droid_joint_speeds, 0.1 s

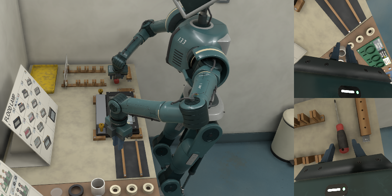R joints 39 56 -73 107 33 -100 140, 368 -379 40, 3 -56 -83, -100 -5 0, 54. L joints 107 69 -123 113 -91 72 -100, 399 333 179, 0 -1 -100, -61 80 -1, 20. Torso joints 459. Base. Camera 461 1297 1124, -14 -80 -59, -99 12 7

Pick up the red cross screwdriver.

[-0.07, 0.01, -0.02, -0.16, -0.06, 0.20, -0.04, 0.51, 0.00, 0.00, 0.00, 0.00, 0.00, 0.00, 0.00, 0.82, 0.000, 0.000, 0.000, 0.00]
